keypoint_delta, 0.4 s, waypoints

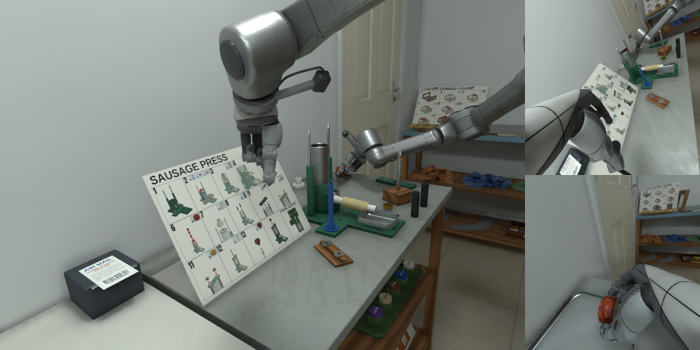R 306 430 1372, -57 76 30, 57 11 82, 52, tips 13 17 134, 25 85 135, 7 87 135, -11 43 72. L -2 180 561, 0 100 0, 10 0 -99, 20, tips 16 -25 122, 17 -76 123, 7 -47 80, -11 -43 71. Base. Camera 1202, -2 30 96, 100 7 0

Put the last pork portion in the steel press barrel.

R500500500504500506496499495t500500500i500494500m500499500r500500500 L500500500500500505501500496m500500500r500500500 B500500500
